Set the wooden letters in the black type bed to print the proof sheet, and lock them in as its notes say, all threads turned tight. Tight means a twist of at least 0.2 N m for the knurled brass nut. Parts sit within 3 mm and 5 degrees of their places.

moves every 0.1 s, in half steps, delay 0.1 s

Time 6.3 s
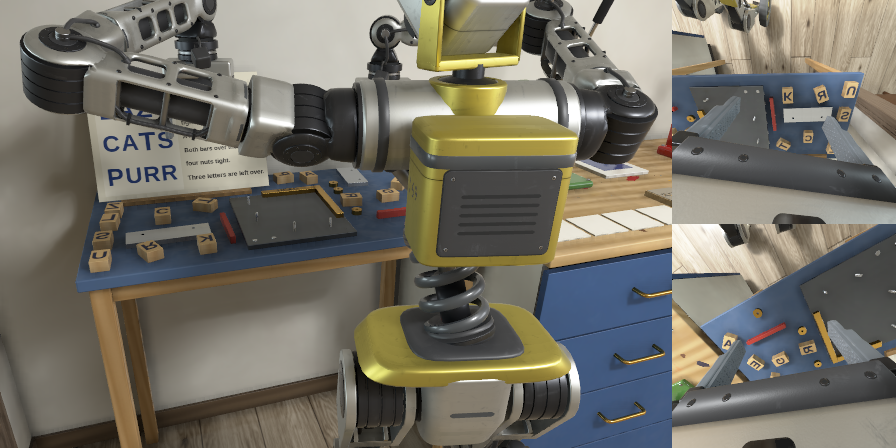C523 R525572520500600500400500494110e596512506 L443559480500600500400500494110e418521414

hold
B501500505
B504500517
B507500534
B511501549
R497500500 L499500499 B513501560
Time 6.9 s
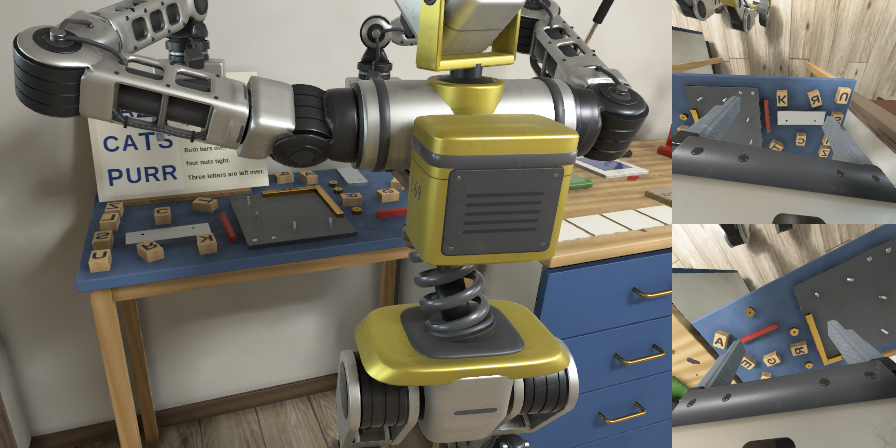C523 R516572521500600500401500485110e587512513 L438559473500600500401500485110e419521406

L497500497 B515501567
B515501569
B514501565
B512500556
B509500544
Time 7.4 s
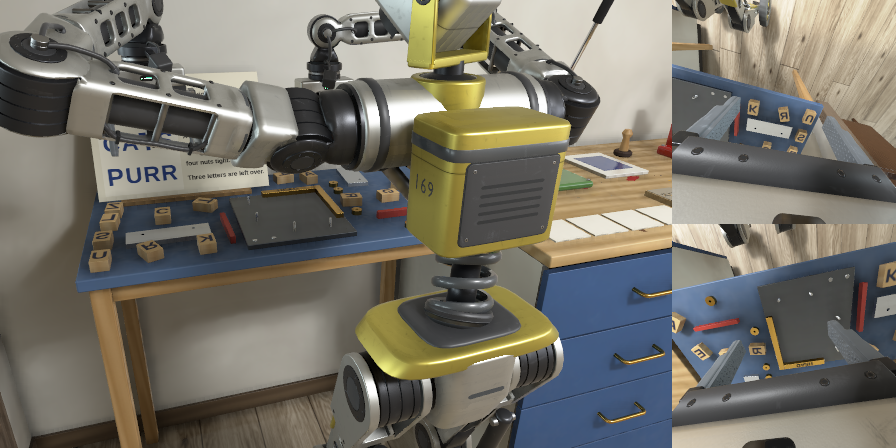C523 R491572518500600500408500462110e563512528 L427559453500600500408500462110e425521383

L501500501 B506500529
L501500501 B503500512
R501500501 L501500501 B509500497
B523500486
B539499478
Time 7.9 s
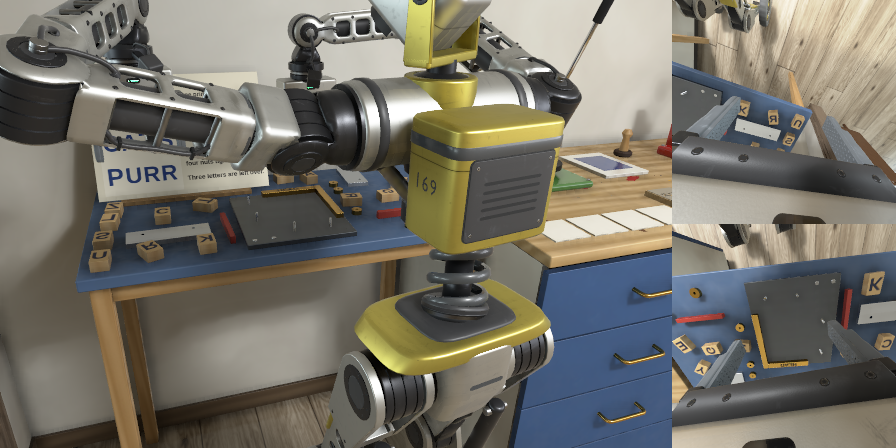C523 R486571521500600500409500458110e557512534 L424558454500600501409500458110e424521385

B550499473
R501502504 L500502506 B555499471
L500500503 B554499472
B547499475
B534499482
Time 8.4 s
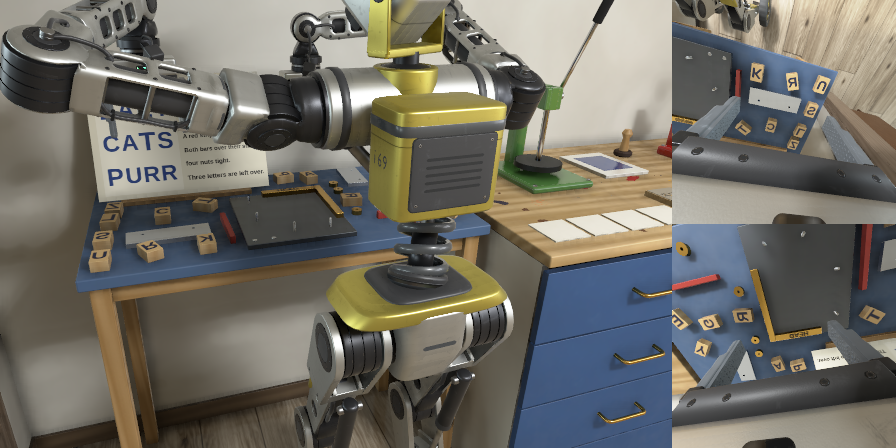C523 R485572553500600500405500468110e557513557 L416559492500600500405500468110e409522422

R500498494 L500498494 B518500490
L502498493
hold
hold
hold
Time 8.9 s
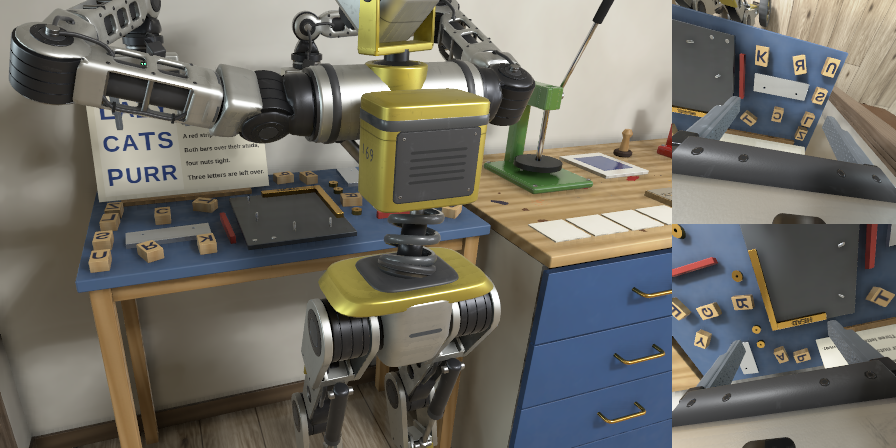C523 R485572557500600500405500469110e557512560 L415559498500600500405500469110e407521428

R500502503
hold
hold
R503502500500500500460 L499502501500500500460
R514506498497496500460 L494508503500500500460
R533512494496490498474 L487516506500502500460e503492500
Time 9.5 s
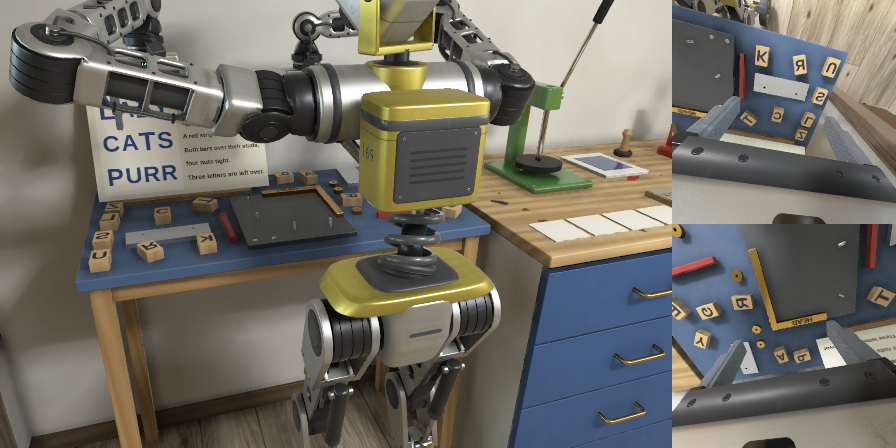C523 R485572557500600500405500469077e558513561 L415559498500600500405500469083e407522429

R566526489492480497500 L475530514500502500480e503486503
R594538484489474494500 L464544522500502500500e495496513
R616546481488472492500 L455554528500504500500
R627550479488472492500 L451560529500504500500
R631550478488470492500 L449562530501504501500
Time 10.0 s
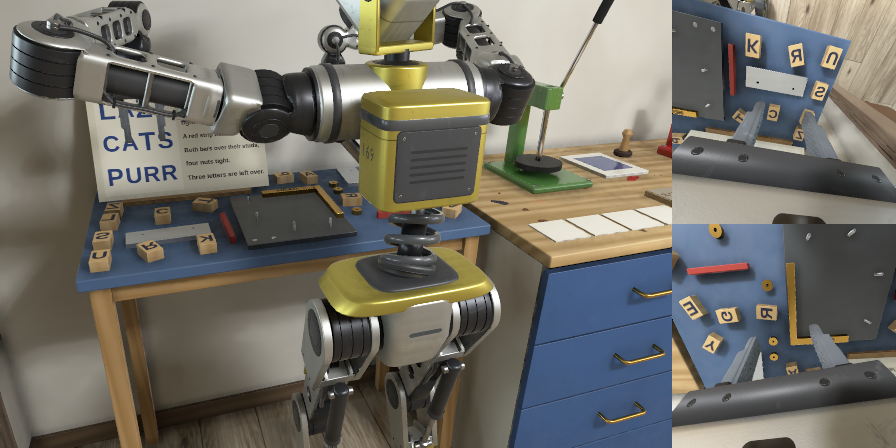C523 R508581553505600492413500451066e579519566 L406570503501600500404500472050e405523432

R631552478486470491500e605530496 L449562530
R631552478488470490500e600530487 L449562530500504500500
R631552478489470488500e599534480 L449562530500504500500
R631550478489472488500e598530470 L448562532501504501500
R630550479491472490500 L448562532
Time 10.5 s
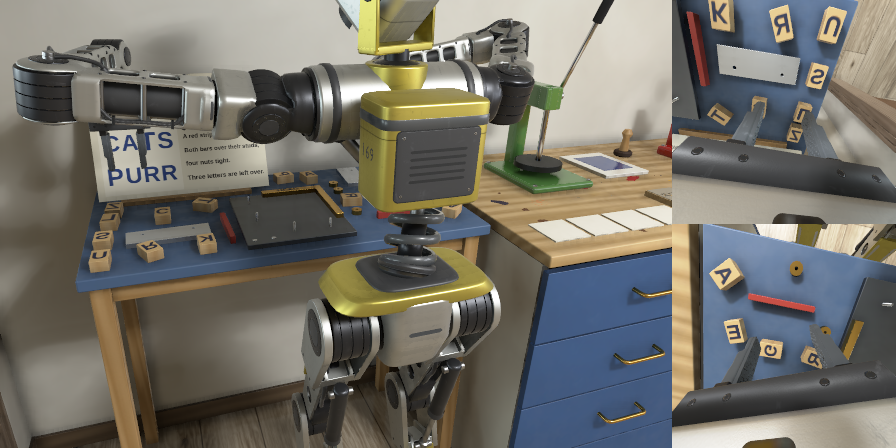C523 R543595547516597484430500429066e607527562 L392587511501600500403501475050e400537441

R620548480492470488500 L449562530500504503500
R608542482492472488500 L451560529
R580530487493478490500 L453556529500504500500e500558535
R550518492496484493500 L456550526
R523508498 L467536520501502501500
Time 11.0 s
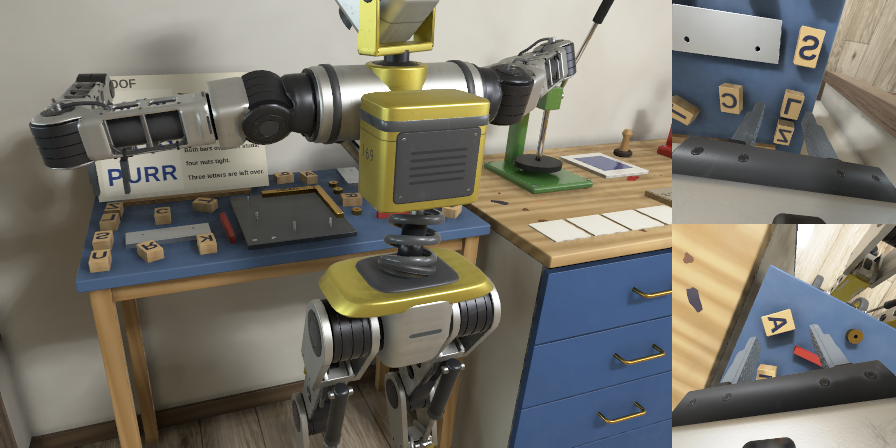C523 R570605543528595482448499415066e624534552 L379603519501600500402501478050e399554451

R507504499500498497500 L481522512
L491508505
R500500500
hold
hold
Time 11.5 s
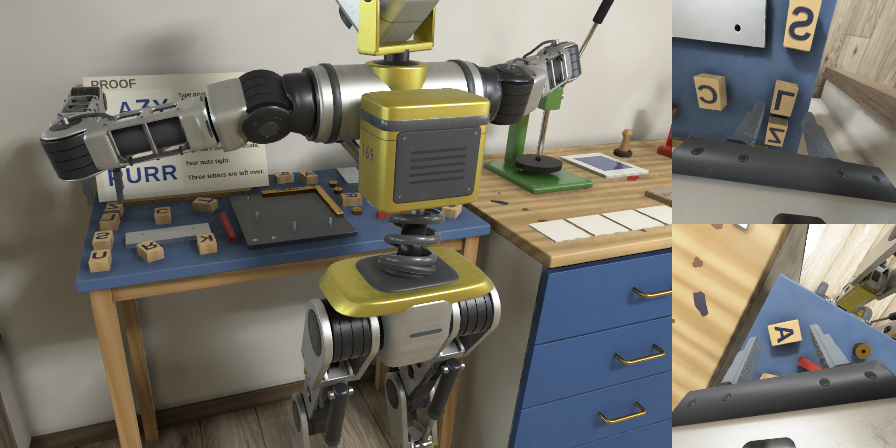C523 R571606542530594483450500414066e624534552 L376607521500600500402500479050e399557453

hold
L500502500
L500504500
L501514499
L503526497
L501536499
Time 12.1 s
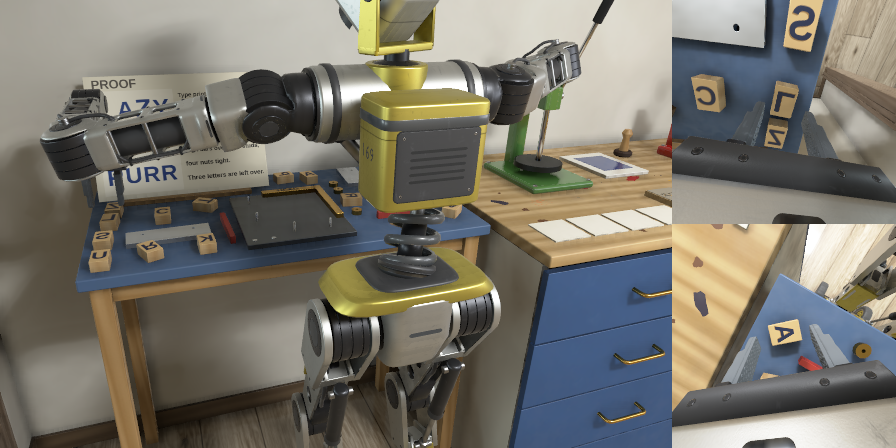C523 R571606543530594483450500414066e624534552 L376610521500600500402500479050e399557452

L500540500
L500534500
L500520500
L500510500
hold
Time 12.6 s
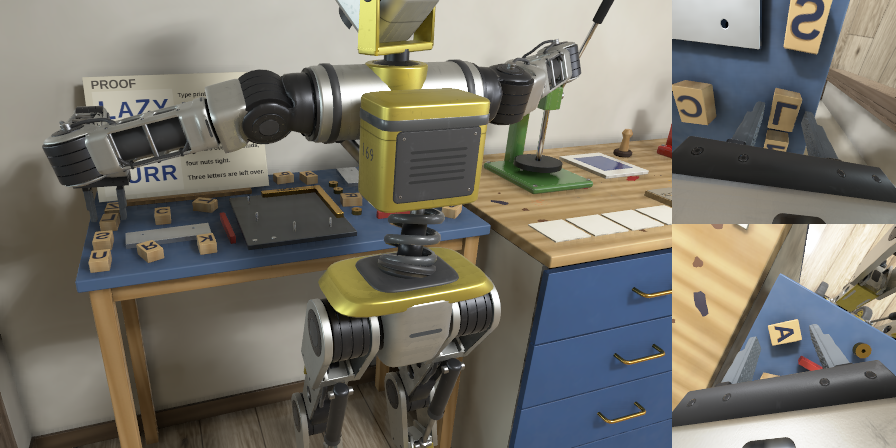C523 R571606542530594483450500414066e624534552 L376617521500600500402500479050e400560453

hold
hold
L500498500500500500476
hold
hold
hold
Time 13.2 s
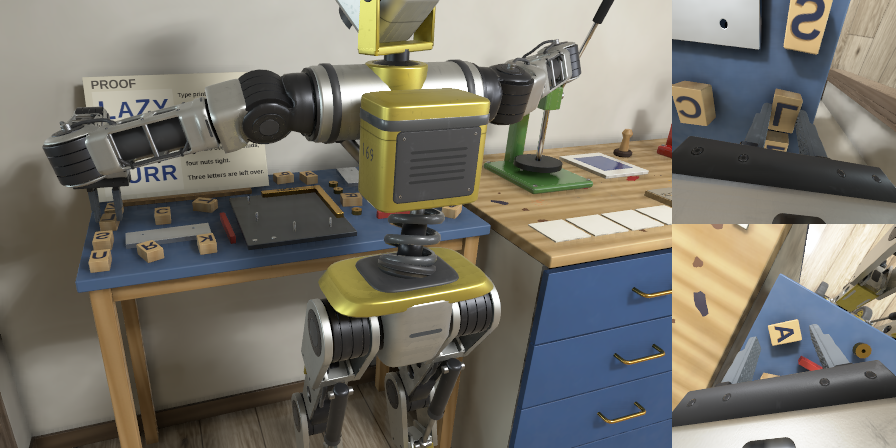C523 R571606542530594483450500414066e624534552 L376617521500600500402500479033e400560453

L500494500
L500482500
L506464503500500500490
L513442505
L532436511
L560448521500498500500
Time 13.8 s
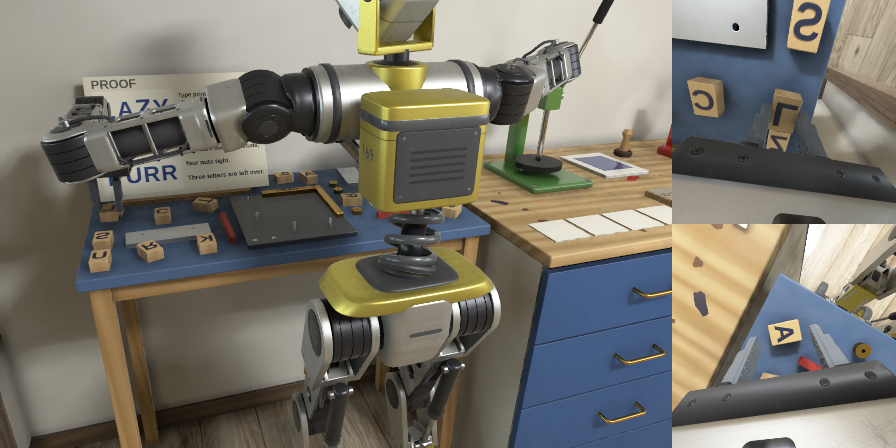C523 R571606542530594483450500414066e624534552 L378608521500600500402500479033e399557453

L586468532499496499500
L604486540
L613498543500498500500
L614502542500498500500e509530551
L613502543e507518558
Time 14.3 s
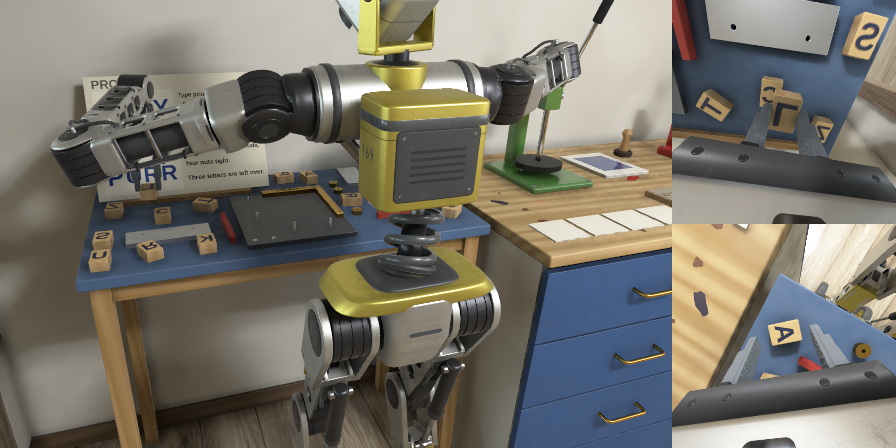C523 R571606542530594483450500414066e624534552 L403602531499600500403499476033e400564462

L614502545501498499500e507504564
L616502543501496499500e510502570
L614502542e515500576
L614504542499498499500e520498584
L616502543499496499500e526492588
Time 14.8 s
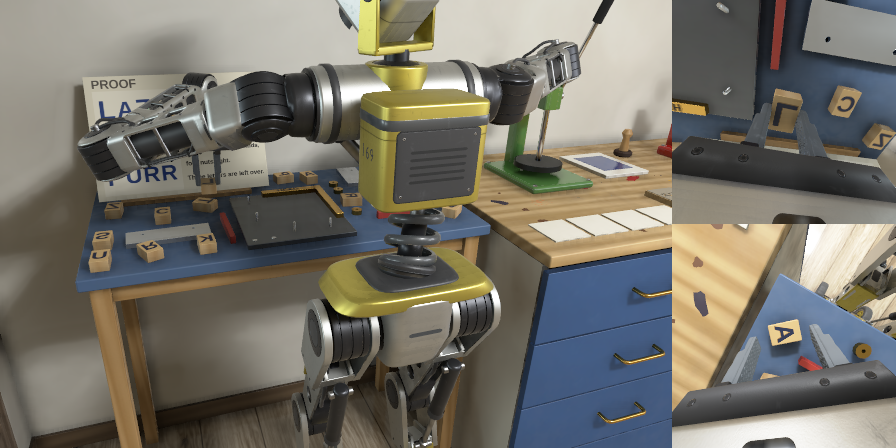C523 R571606542530594483450500414066e624534552 L434603543499600500403499474033e404564482

L616502543e534490591
L613502543501498499500e541488590
L613502543501498499500e551494589
L614502542501498499500e561492588
L610502540501496499500e566490581
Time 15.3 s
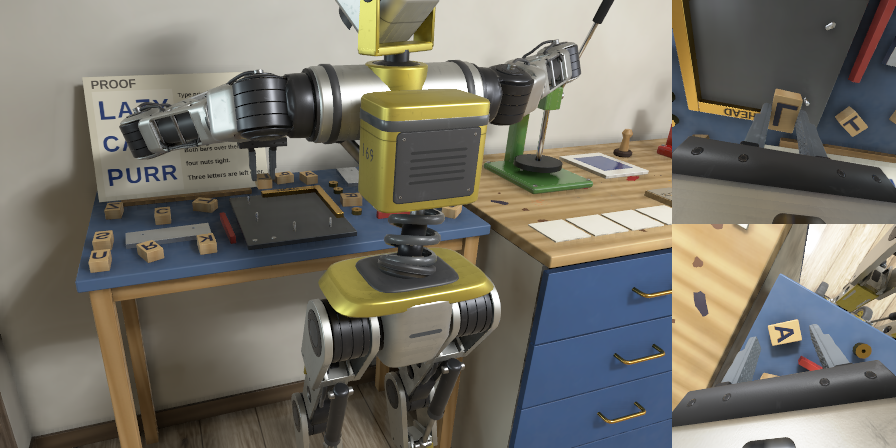C523 R571606542530594483450500414066e624534552 L465603554500600500404500472033e417562507

L600502538
L581502532
L556502519500498500500
L529500511
L510500505
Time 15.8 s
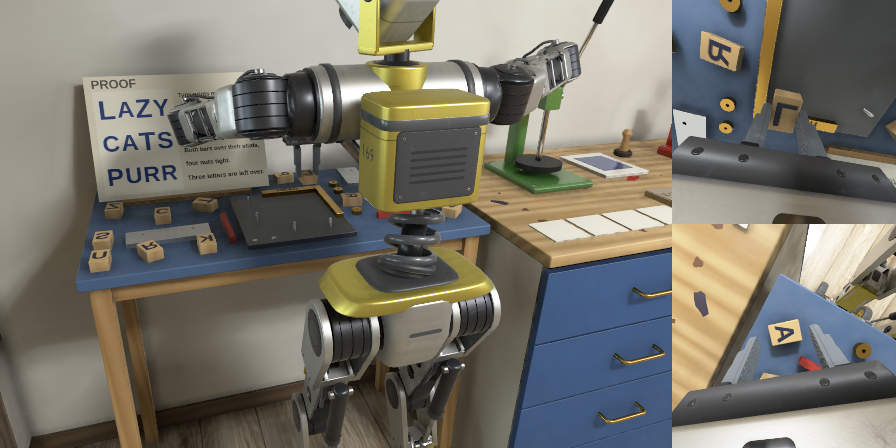C523 R571606543530594483450500414066e624534552 L486604562500600500405499469033e430562519

L501500501
hold
hold
hold
L499504499
L499516499
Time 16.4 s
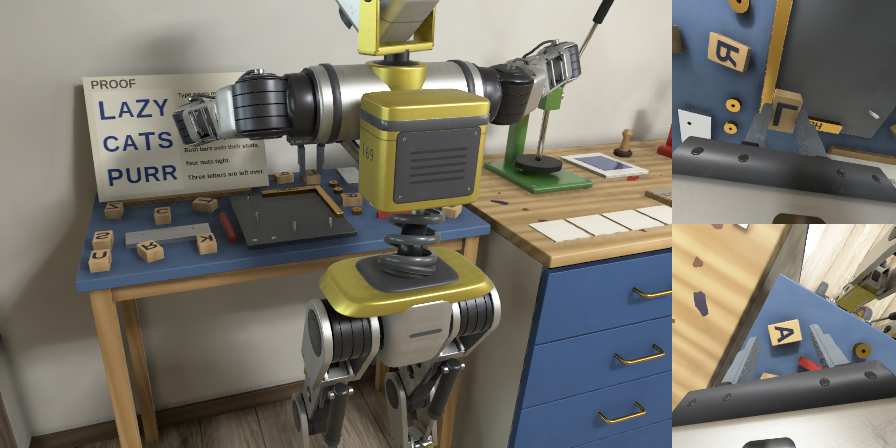C523 R571606542530594483450500414066e624534552 L487604562500600500405500469033e430562519

L500528500
L500538500
L500540500
L500534500
L501520504
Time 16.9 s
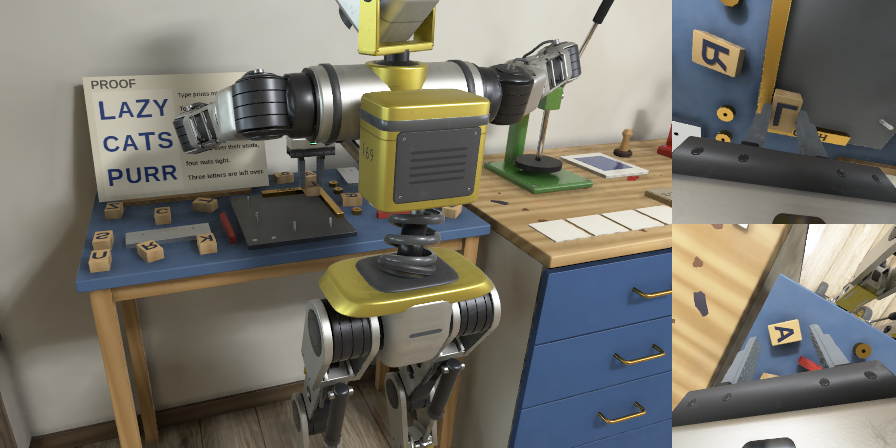C523 R571606542530594483450500414066e624534552 L487613562500600500405500469033e431566518

L501510504
L503502503
hold
L501500501
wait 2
R500502500 L501500501501500499510
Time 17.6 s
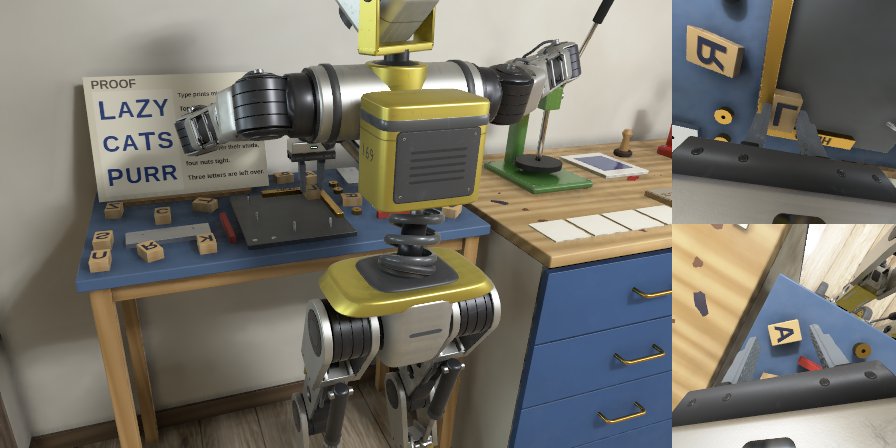C523 R571606542530594483450500414066e624534552 L487614563499600500405499469033e431567518

R501506501 L501500501501500499507
R501516501 L499502499
R501528501 L499500499
R501538501 L499488499
R501542501 L500478500
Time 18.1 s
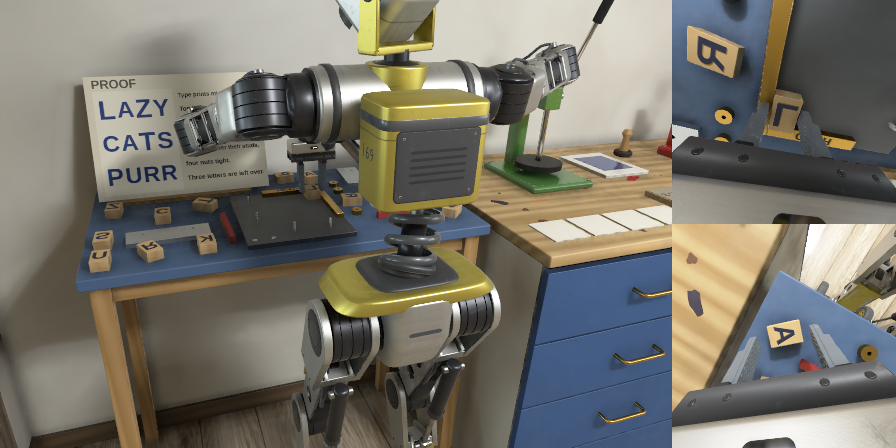C523 R572612543530594483450500414066e624537553 L487613563500600500405500469040e431566518

R500534500 L500474500
R500522500 L500478500
R500510500 L501490501
Re499494501 L501502501
R500500500
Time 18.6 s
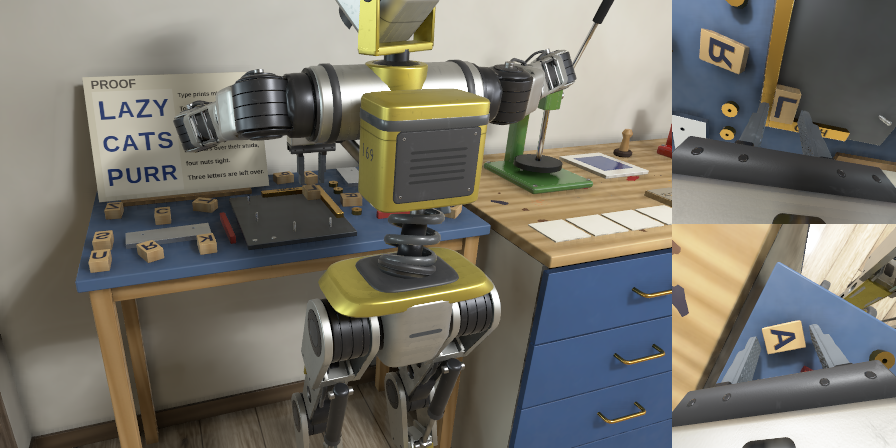C523 R572617543530594483450500414066e623539554 L487610563500600500405500469040e431565519

hold
hold
R500500500500500500477 L486498497500508500526
L468494494500518500500
L440494487500528500500
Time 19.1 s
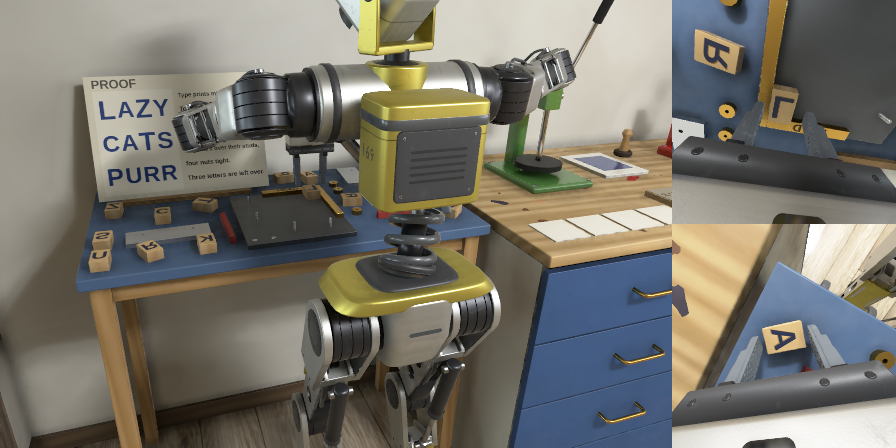C523 R572617543530594483450500414049e622538554 L484609563500600500403500475066e428564517

L415498481500538500500
L395500477500544500500
R500498500 L387500474499546501500e431478430
R500488500500500500490 L382500472499546501500e435474426
R499474499500502500500 L381500473500546500500
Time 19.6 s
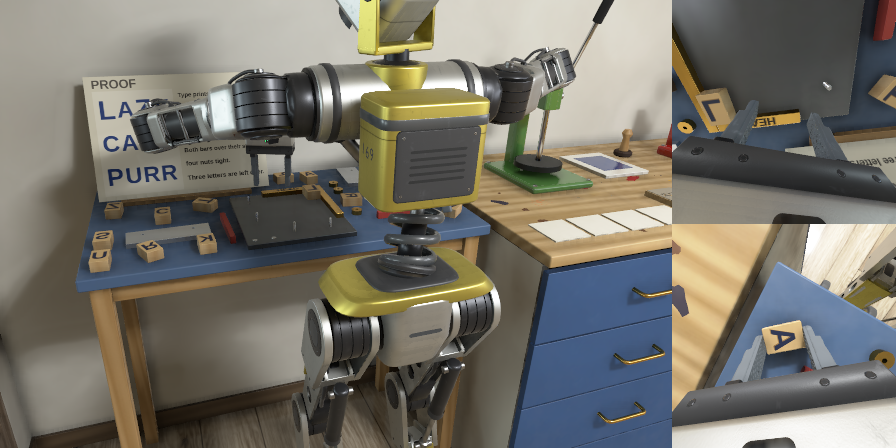C523 R572616543529594483450500414049e623538554 L456609556500600500401500514066e411560500

R490454501500510500500 L382500472500546500500
R477442505500520500500 L382500472499546501500
R450450510499542499500 L382502475499546501500
R421466515499564499500 L382502475500546500500
R396484519500576500500e436486540 L381500473500546500500
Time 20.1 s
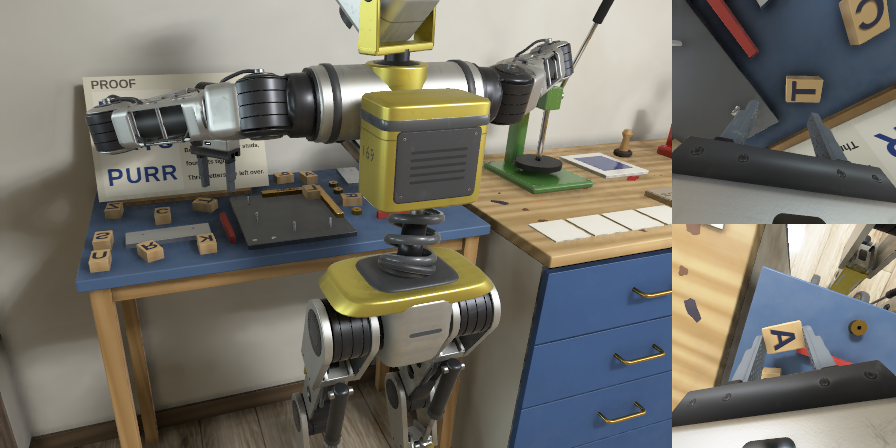C523 R562604545524594475426500433049e618534557 L425609549500600500416500554066e401555481

R383496520501580501500e427490539 L382498472500546500500
R377500523501582501500e426498535 L381500473500546500500
R376504524500582503500e429504529 L382500475500546500500
R376506524500582503500e435504524 L384500474500546503500
R376504524501582501500e430506521 L384500474500546503500
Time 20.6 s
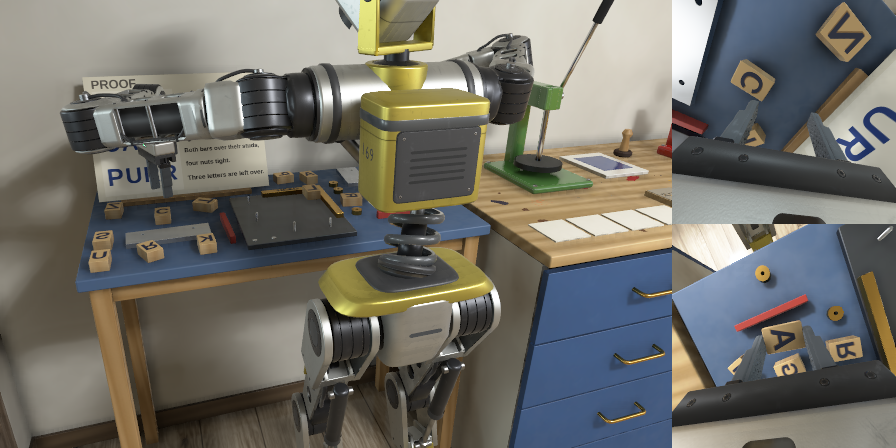C523 R529604551500594465400500501049e598533566 L393609542500600500445500583066e398551470

R374504523501582501500e428502517 L391500475501546501500
R374506523501582501500e427498512 L402500479501544501500
R377504523501582501500e423494508 L431500484500534500500
R379504524501582501500e419492503 L459500491499524501500
R386504523501582501500e419486498 L480500496
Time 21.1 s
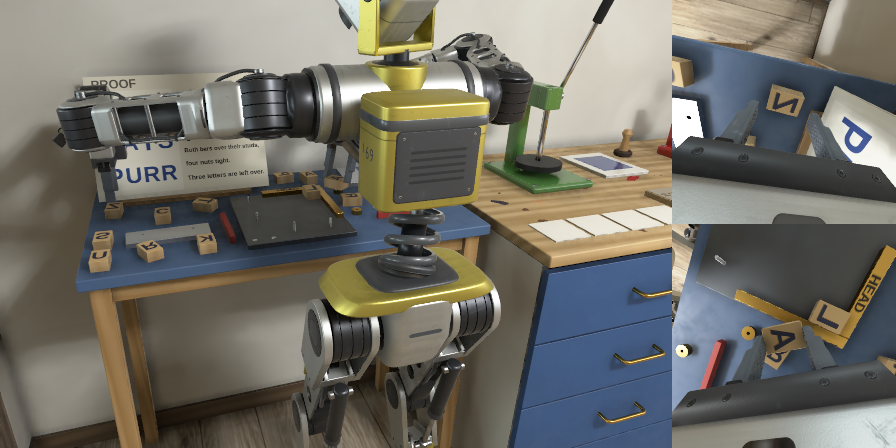C523 R496605556477594475428501570049e578532569 L371609537501600500476500597066e398551470

R399504520501578501500e422480492
R426502516501562501500
R454502512503542500500
R481502506501520501500
R494502503501506501500
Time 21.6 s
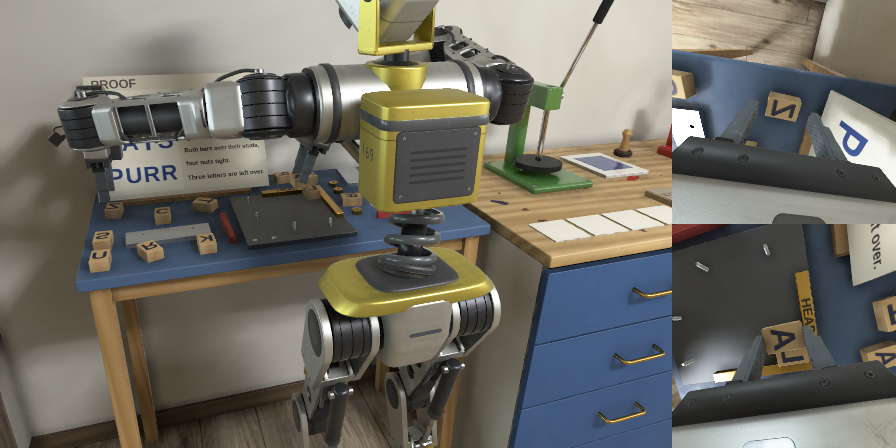C523 R479605560468594489469501595049e564528567 L370609537500600500477500597066e398551470

hold
hold
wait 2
R500508500
R500518500
R500530500
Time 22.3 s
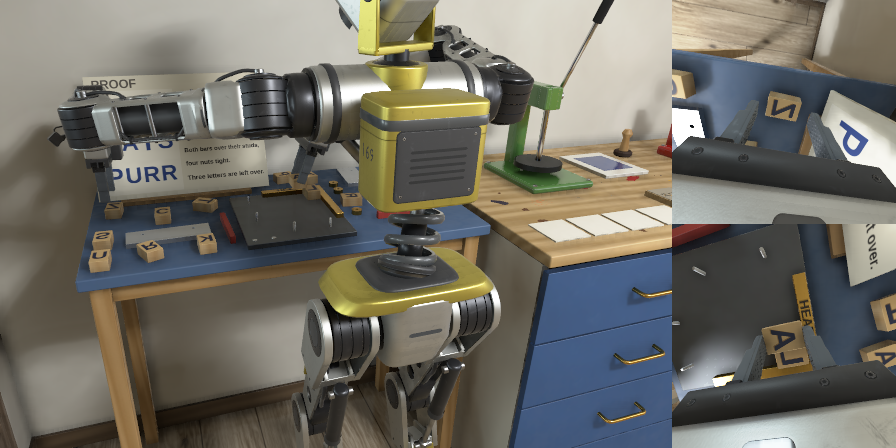C523 R478607560467594489469500595049e563529567 L370609537500600500477500597066e398551470

R500536500
R501532501
R501520504
R501510504
R501502504
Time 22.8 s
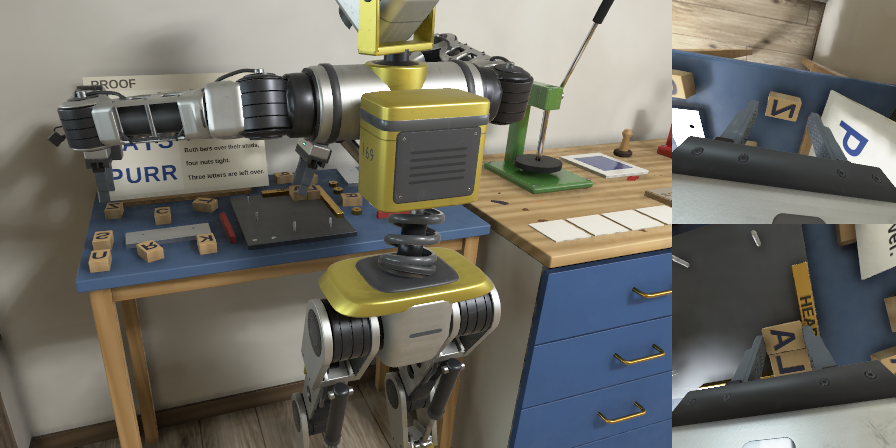C523 R479614560467594489469500595049e562533567 L370609537500600500477500597066e398551470

hold
hold
R501500501501500499510 L500504500
R501500501501500499507 L500512500
R500500500500500500500 L501524501
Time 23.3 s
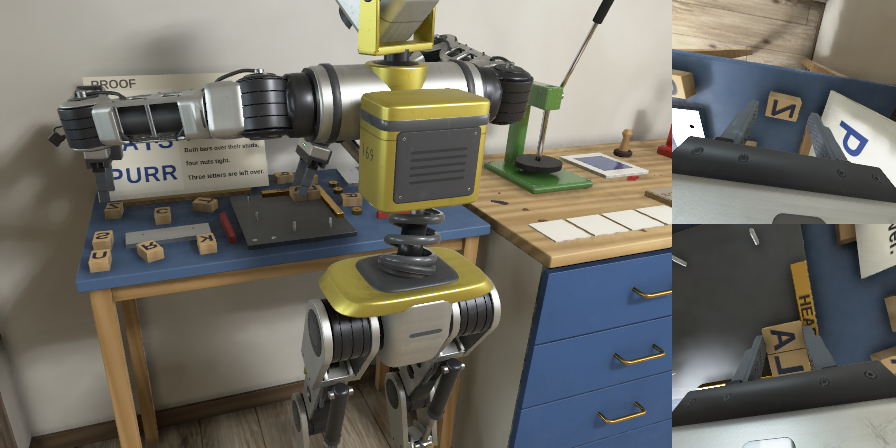C523 R479614561468594490469500595058e562533567 L370610537500600500477500597066e398551470

R499498499 L501532501
R499488499 L500528500
R499478499 L500520500
R500472500 L500510500
R501474501
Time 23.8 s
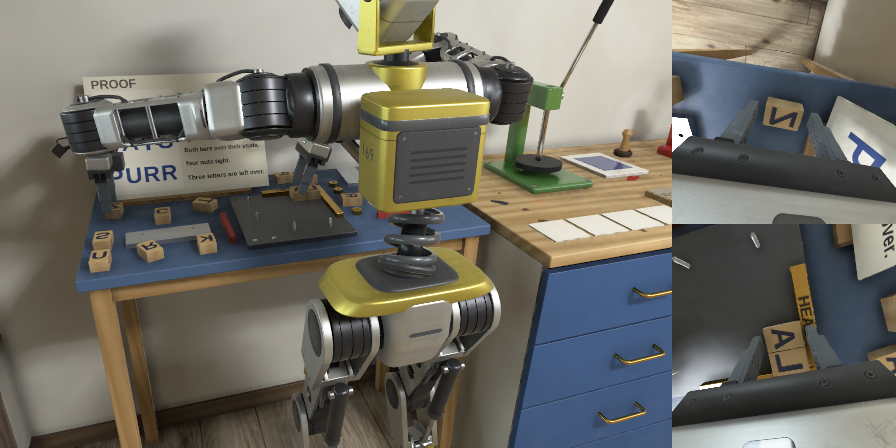C523 R479611560467594489469500595056e563531567 L370616537500600499477500597066e399553471

hold
R500500500
hold
hold
hold
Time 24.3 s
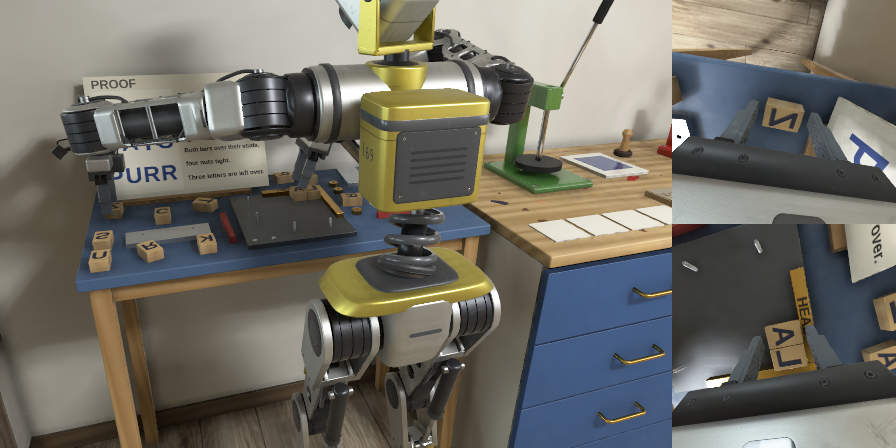C523 R479609561468594489469500595056e564530567 L370616537500600500477500597066e399553471

R514500506500506497510 L500500500501500499477
R532500514502514493500
R561500525503522489500 L500500500500500500500
R588502536503528486500
R607500546502532485500e568466497
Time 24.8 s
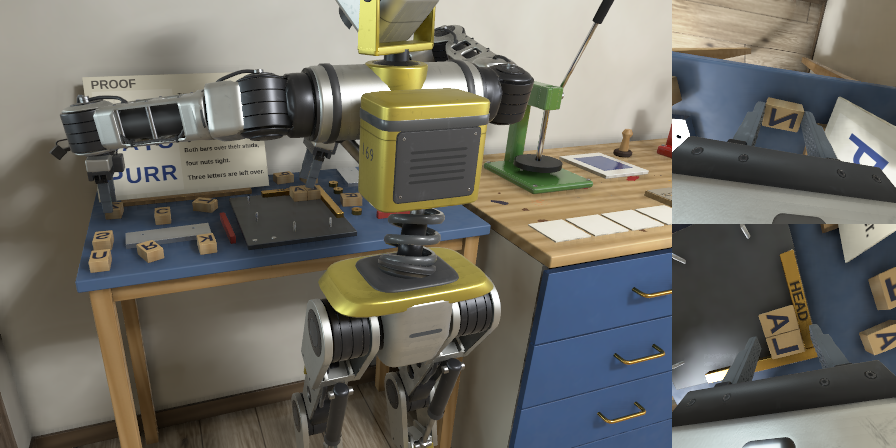C523 R488609565472596495481500598066e571526567 L370616537500600500477500597049e399553471

R617500551502532485500e575468493 L500498500
R618500552501532483500e575476491 L500488500500500500490
R618500552498534483500e574484489 L503474500
R619500551498534483500e581502488 L510454502
R618500549498532483500e583516487 L524442505
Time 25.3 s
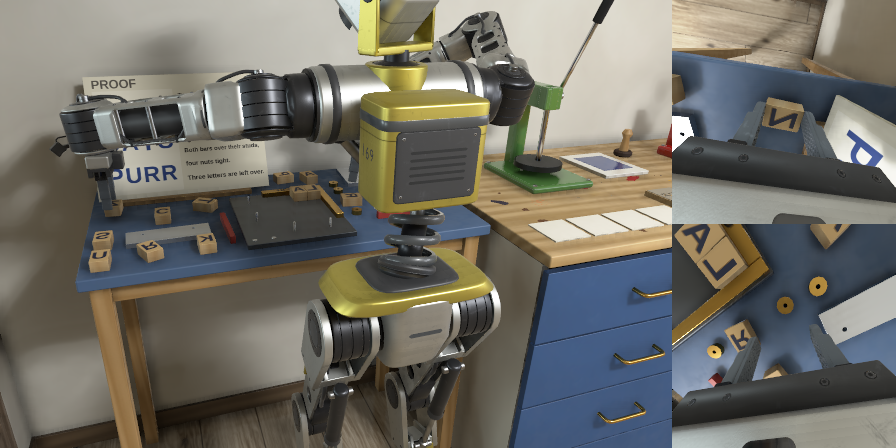C523 R519609578486599501512500599066e592521565 L371612537500600500477500597049e398551470

R611502547496532484500e574528486 L553448511
R599502543496532484500e556520487 L583464516500498500500
R571502530496524487500 L607484522500496500500
R543498520498516491500 L623496525
R519500509 L632504526499498499500
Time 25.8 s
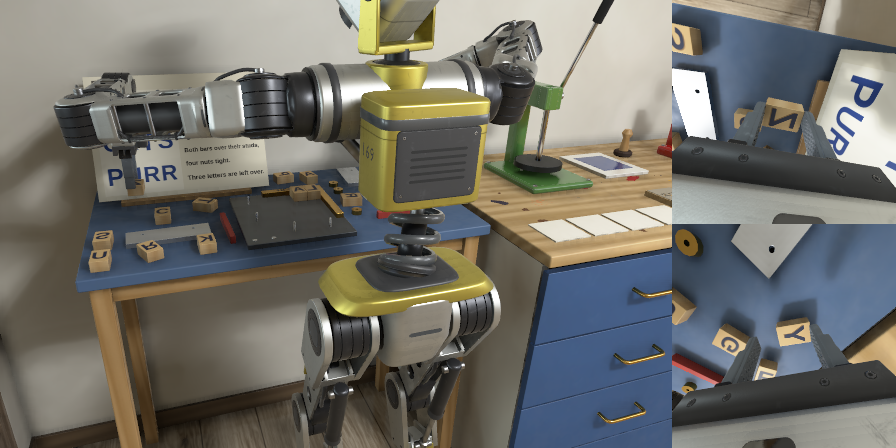C523 R544609589498600500537500593066e605525562 L391603541499600500475499597049e398550469

R507500505500502497500 L632504526499496499500e505504536
R500500500 L630504527
L630504527
L632504526500498497500
L632504526501496499500
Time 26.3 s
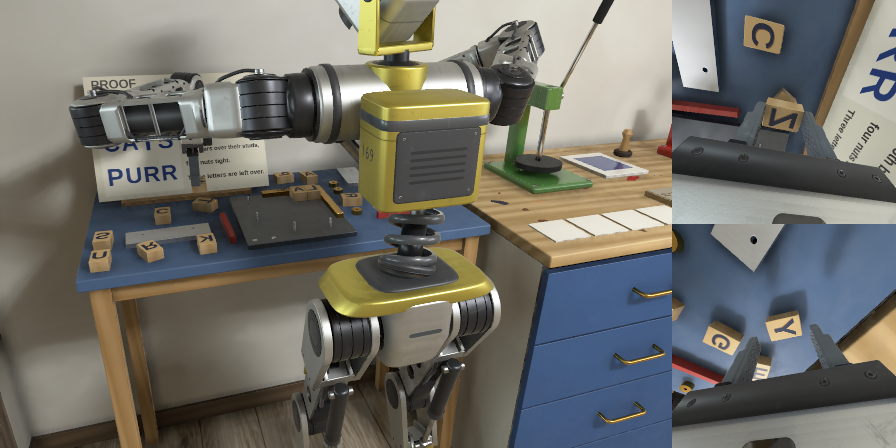C523 R546609589500600500539500592066e605525562 L426604548499600500473500596049e401553483

L630504527500496500500
L629504526
L619502524500498500500e546508580
L605502520500496500500
L577502516
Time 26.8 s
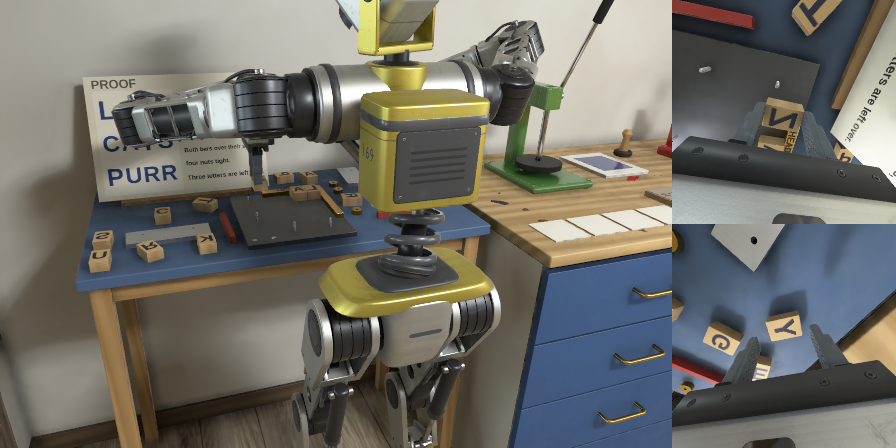C523 R546609589500600500539500592066e605525562 L459604555499600500470500596049e413557504

R500500500 L549502509
L522500504
hold
hold
hold
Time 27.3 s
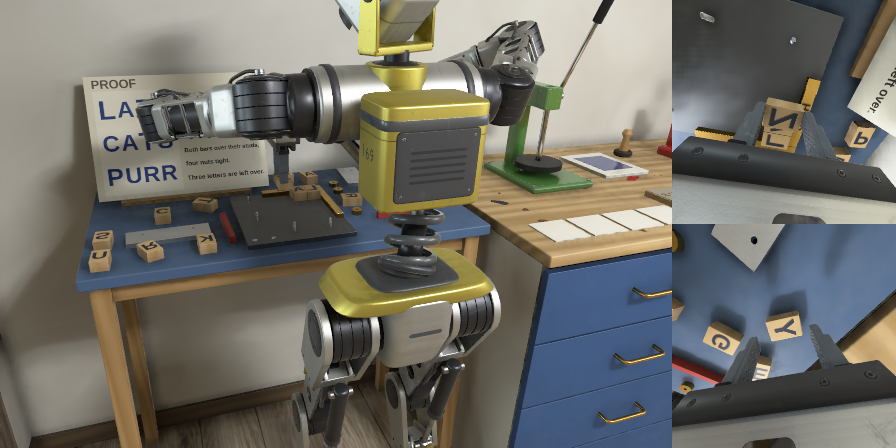C523 R546609589500600500539500592066e606525562 L469605556499600500469500595049e416558508

L499502501
L500510500
L500518500
L500530500
L500536500
L501530501
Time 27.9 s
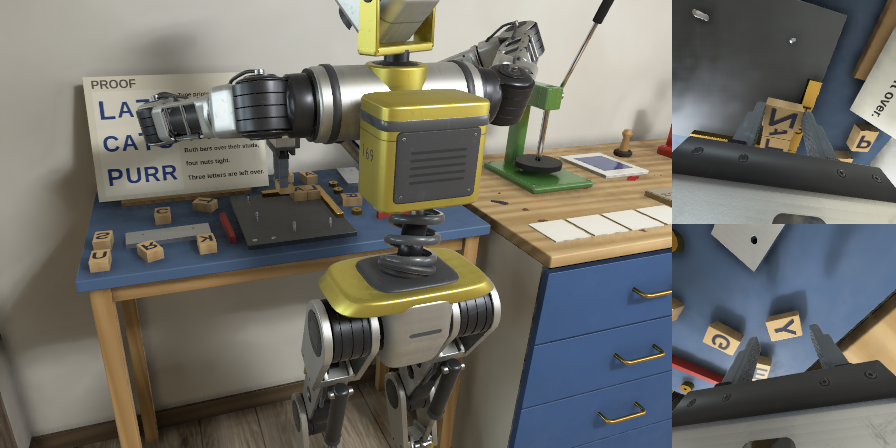C523 R546609589500600500539500592066e606525562 L469610556499600499470500595049e416560507

L503520503
L503510503
L501502504
hold
hold
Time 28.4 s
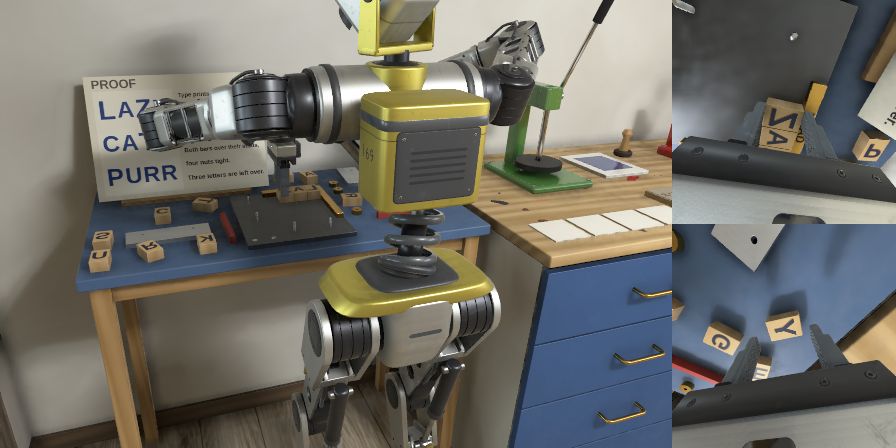C523 R546609589500600500539500592066e606525562 L469613557499600500469500595049e417561508

L501500501501498499510
R501502501 L501500501501498499507
R501508501 L500500500500500500500
R501516501e503516503
R500526500e504526504 L499490499
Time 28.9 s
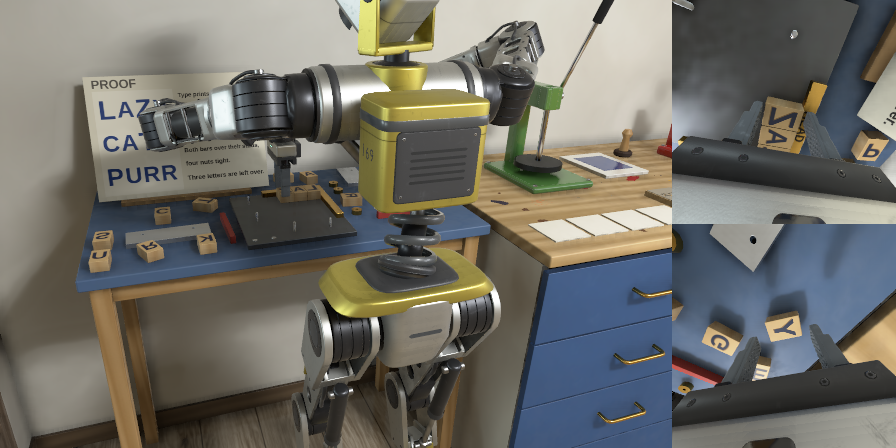C523 R546610589500600500539500592066e606527562 L469613557500600500469500595056e417561508

R500534500e500528506 L500480500
R500530500 L500480500
R499520501 L500486500
R500510500 L500494500
L501502501
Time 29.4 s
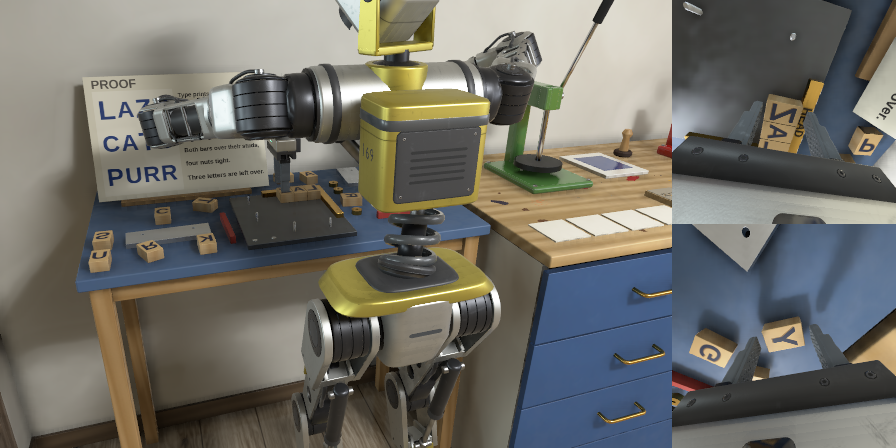C523 R546617590500600500539500592066e605531563 L469609557500600500469500595056e417560508

hold
hold
hold
R500500500500500500477 L492498491500514500466
L483496478500532500500
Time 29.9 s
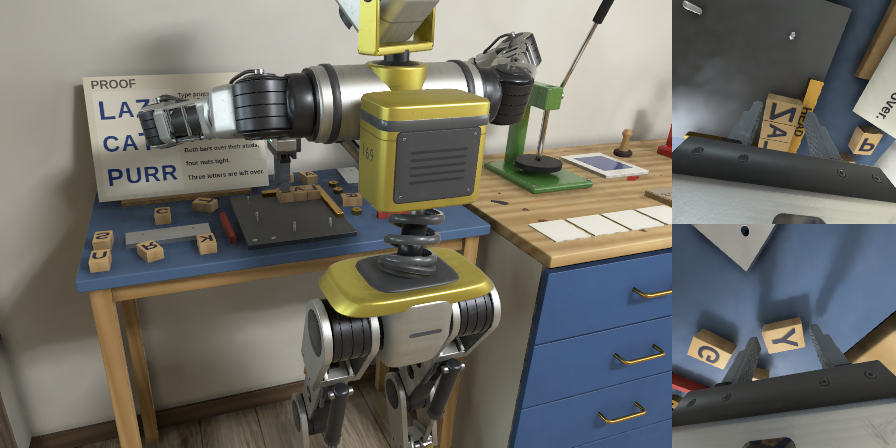C523 R546617589500600500539500592066e605531563 L469610557500600500470500595055e416560507

L468496459500556500500
L453498440500574500500
L444500427500584500500
R500498500 L438500421499586499500
R500488500500500500490 L437500419499586499500
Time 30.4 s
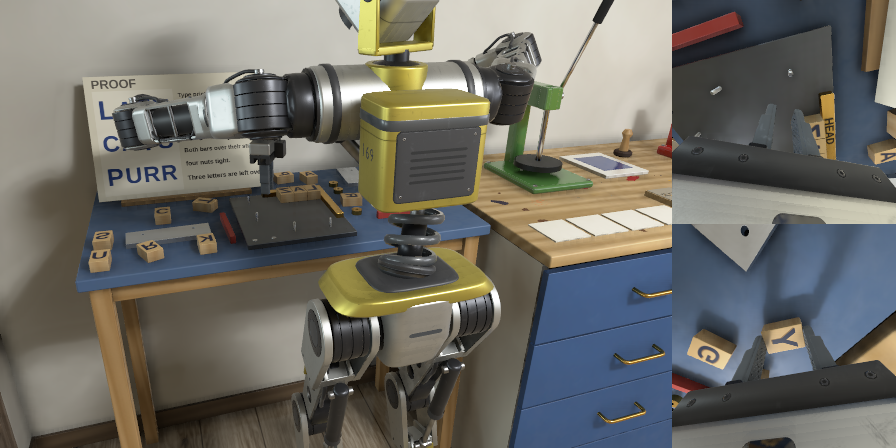C523 R546617589500600500539500592049e605531563 L458609543500600501530500595022e405557490

R497474500 L437500419500588500500
R492454497500498500500 L443500422500588500500
R479440492500494500500 L448500431499582501500
R456448481499486499500 L463500450499564501500
R431466471499480499500 L477500469500544500500
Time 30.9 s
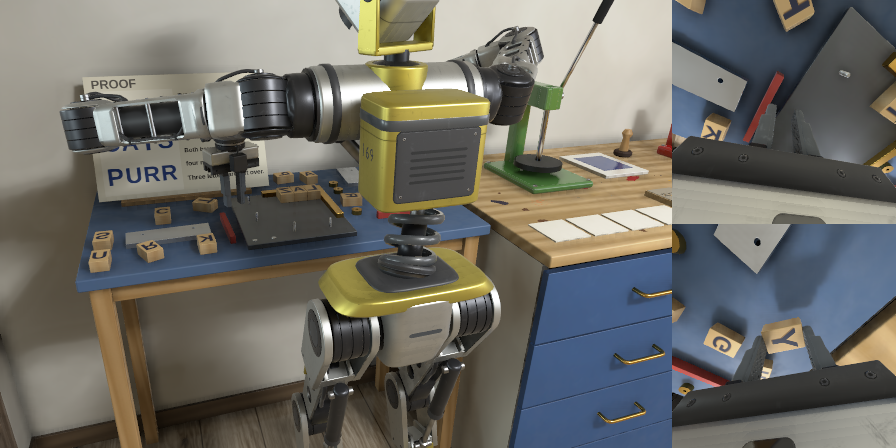C523 R543607588500600500536500593049e604526563 L443609523500600500588500548022e398551465

R408486462500476500500e428484519 L489500488499522499500
R396496457500476500500
R389502455499476501500
R387504454499474501500 L500502500
R389504453501474501500
